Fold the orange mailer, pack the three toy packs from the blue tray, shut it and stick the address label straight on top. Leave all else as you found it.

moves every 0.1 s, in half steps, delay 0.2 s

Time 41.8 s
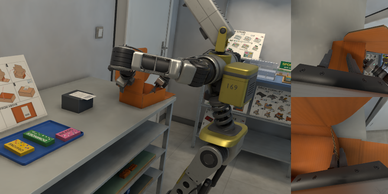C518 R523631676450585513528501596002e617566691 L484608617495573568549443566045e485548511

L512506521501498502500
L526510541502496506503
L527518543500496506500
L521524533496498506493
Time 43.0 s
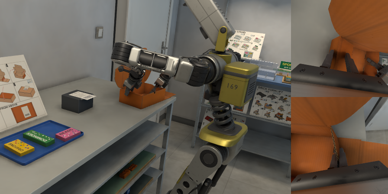C518 R524631676450585514528500596002e617566691 L489618626477583551556469577029e484546533

R497504499 L501538502472500517503
R497502499499500503500 L501540504472500517500
L501540504477500513500
L498536501485500510490
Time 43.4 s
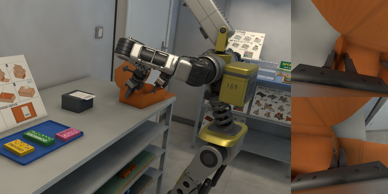C518 R524631676450586514528500596002e617566691 L490622626467587536558489580032e486544543

L496528495493500505486
R498502501 L493518492498500501471
L493520488
L491520486
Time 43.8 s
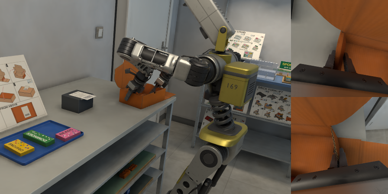C518 R524631676451586514528501596002e617566691 L489626626461588529558499581024e488545550

hold
hold
hold
hold
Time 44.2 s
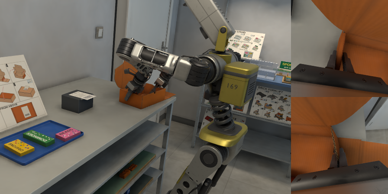C518 R524631676451586514528501596002e617566691 L489626625462587530559497581019e487545548

hold
hold
hold
hold
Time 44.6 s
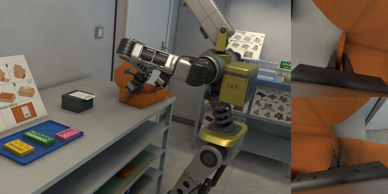C518 R524631676451586514528501596002e617566691 L489626625462587530559498581017e487545548

hold
hold
hold
hold
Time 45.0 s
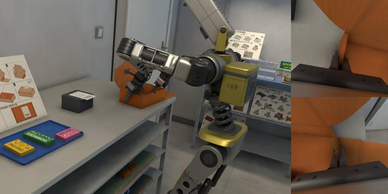C518 R524631676451586514528501596002e617566691 L488627624460587528558501581009e488545549

L499522498499502498508
L499526498
L499532498
L499532498
L499532498
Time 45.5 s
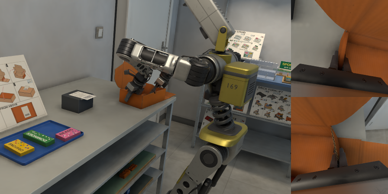C518 R524631676451586514528501596002e617566691 L488629624461588528559500581010e488546549

L499532498497500499508e501514508
L499534498e501514508
L497532499e500516504
L497532499e499516503
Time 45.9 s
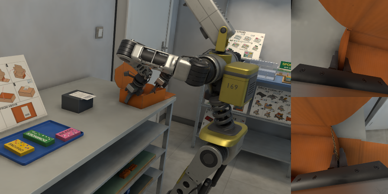C518 R524631676451586514528501596002e617566691 L488630624462588527558501581010e488547550

Le499516503
hold
hold
R497498499501498502510 L497530499503502503490
R497494499500500500500
